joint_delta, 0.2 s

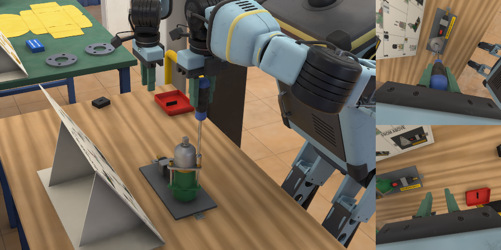R joints 135 56 -109 116 102 -85 57, 434 -270 210, 0 0 -100, 0 -100 0, 31. L joints 130 19 -87 100 109 -95 -2, 430 34 307, 1 -2 -100, -99 -12 -1, 29. Torso joints 450. Base. Camera 924 925 849, -39 -76 -51, -89 45 2

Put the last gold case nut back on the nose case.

R498499499498500501499500 L469503521504481486220471 T501
